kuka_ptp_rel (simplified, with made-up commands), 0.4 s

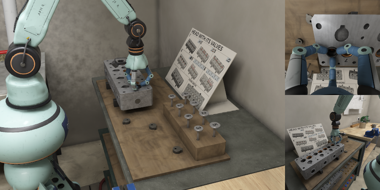R joints -1 20 120 0 36 -60, 408 10 124, -1 0 -100, 48 88 0, 26, tips 0 -23 133, 18 9 132, -17 10 132. Torso joints 313. Base. Camera 147 -1128 681, 21 86 -45, 97 -26 -4

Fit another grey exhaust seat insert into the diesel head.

PTP_REL {A1 0.00, A2 -0.12, A3 -0.02, A4 0.00, A5 0.14, A6 0.00}
GRIP(34.9)
SET_thumb({thumb_x 0.0, thumb_y -16.7, thumb_z 7.5})
SET_index({index_x 18.0, index_y 9.5, index_z 9.7})
SET_middle({middle_x -16.0, middle_y 13.0, middle_z 9.7})
